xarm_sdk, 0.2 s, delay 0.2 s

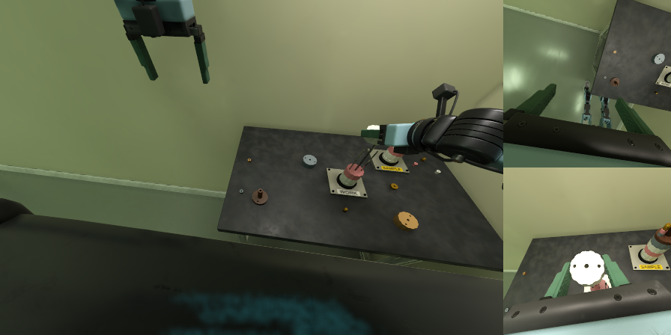R 542 -293 242, 77 16 -62, 20 -98 0, 56. L 485 217 394, 0 0 -100, 0 -100 0, 110. Base. Camera 126 10 555, 61 8 -79, 13 -99 0
right.set_servo_cartesian([541.8, -293.4, 242.1, -179.8, -51.9, 11.3])
right.set_gripper_position(432)
left.set_servo_cartesian([484.8, 217.4, 394.4, 180.0, 0.1, 0.1])
left.set_gripper_position(850)
base.move(0.0, 0.0, 0.0)

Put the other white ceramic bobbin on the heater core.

right.set_servo_cartesian([529.1, -303.3, 232.1, -179.7, -51.8, 11.3])
right.set_gripper_position(355)
left.set_servo_cartesian([484.4, 217.4, 394.8, 180.0, 0.0, 0.1])
base.move(0.0, -0.1, 0.0)
